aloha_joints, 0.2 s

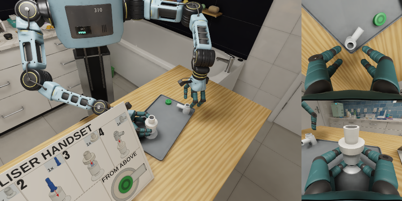R joints 36 14 -66 75 -10 -5 139, 573 120 37, 63 75 -19, 76 -65 0, 35, tips 18 -25 131, 19 25 130, -19 17 129, -19 -17 129. L joints 95 60 -107 86 -86 77 -161, 514 357 74, 0 0 -100, -99 12 0, 47, tips 19 31 131, 19 -32 131, -19 -32 131, -19 32 131. Torso joints 709. Base. Camera 1023 -103 641, -67 32 -67, 39 92 6
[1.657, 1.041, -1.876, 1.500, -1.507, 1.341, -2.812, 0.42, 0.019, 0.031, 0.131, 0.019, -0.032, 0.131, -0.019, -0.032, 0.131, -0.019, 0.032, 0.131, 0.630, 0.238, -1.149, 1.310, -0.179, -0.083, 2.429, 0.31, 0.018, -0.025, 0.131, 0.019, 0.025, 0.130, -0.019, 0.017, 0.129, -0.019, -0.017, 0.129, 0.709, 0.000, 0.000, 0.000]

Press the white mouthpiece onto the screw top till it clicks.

[1.652, 1.038, -1.877, 1.495, -1.507, 1.336, -2.814, 0.34, 0.019, 0.026, 0.131, 0.019, -0.027, 0.132, -0.019, -0.027, 0.132, -0.019, 0.027, 0.132, 0.625, 0.234, -1.143, 1.303, -0.184, -0.076, 2.426, 0.17, 0.018, -0.007, 0.125, 0.020, -0.001, 0.120, -0.018, 0.006, 0.125, -0.018, -0.004, 0.124, 0.709, 0.000, 0.000, 0.000]
